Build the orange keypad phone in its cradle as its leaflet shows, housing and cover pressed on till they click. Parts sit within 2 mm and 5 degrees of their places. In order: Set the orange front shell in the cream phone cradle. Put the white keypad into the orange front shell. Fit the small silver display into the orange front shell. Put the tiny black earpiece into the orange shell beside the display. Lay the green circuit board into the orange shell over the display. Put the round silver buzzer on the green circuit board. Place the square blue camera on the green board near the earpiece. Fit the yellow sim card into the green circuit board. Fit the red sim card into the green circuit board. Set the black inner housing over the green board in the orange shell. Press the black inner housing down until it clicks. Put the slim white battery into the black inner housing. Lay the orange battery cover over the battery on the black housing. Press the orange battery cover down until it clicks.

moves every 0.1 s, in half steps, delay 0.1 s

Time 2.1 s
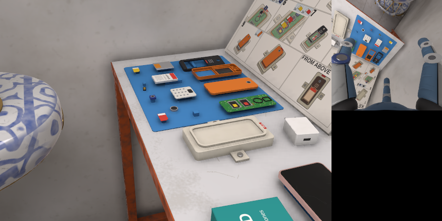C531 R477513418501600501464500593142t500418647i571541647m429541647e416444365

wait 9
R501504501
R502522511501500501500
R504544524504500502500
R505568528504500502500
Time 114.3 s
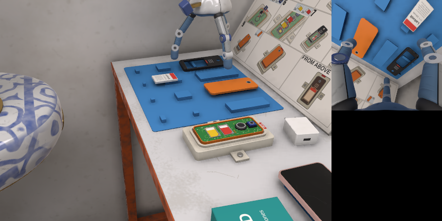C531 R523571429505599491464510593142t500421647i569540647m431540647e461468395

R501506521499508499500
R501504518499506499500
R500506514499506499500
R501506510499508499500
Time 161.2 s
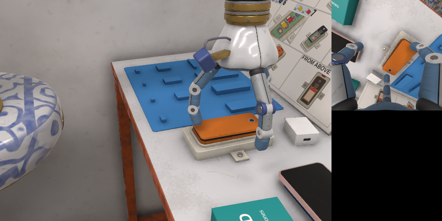C531 R527570356503599488473512596110t500436646i554531647m446531647e460459365

R499502501506500503500t500507500i496498500m504497500
R499502501506500503500t500508500i497498500m503498500
R500504500506500500500t500499500i495497500m505497500
R500504500506500500500t500498500i499499500m502499500
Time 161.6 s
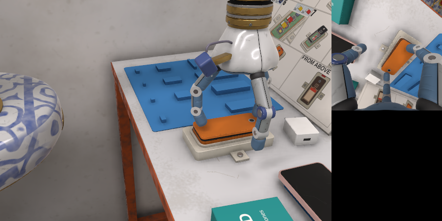C531 R527571356501600492473508596095t500443646i548528647m452527647e460460364

R501502501507500502500t500503500
R500502500t500504500i496498500m503498500
R499502501504500502500t500502500i501500500m499501500e503502500
R499502501507498502500t500501500i501500500m499501500e504502499
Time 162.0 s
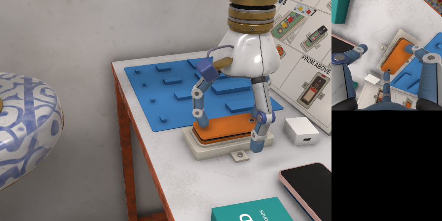C531 R527572357501600496473504596092t500444647i546527647m454526647e461460362

R500504500t500501500i502501500
R500506500503500500500
R499506501
R500506500
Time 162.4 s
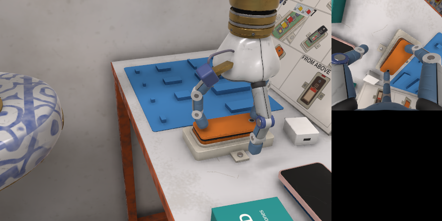C531 R526573357500600500473500596091t500446647i546526647m454526647e462461361

R500506500
R500506500
R500508500
R500512500
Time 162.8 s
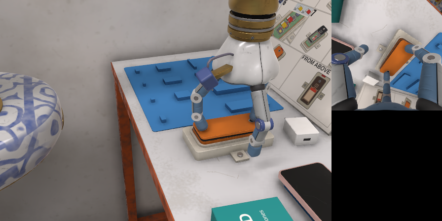C531 R526574357500600500473500596091t500446647i546526647m454527646e462461361

R500514500
R500516500
R500516500
R500518500i499501501m499501501
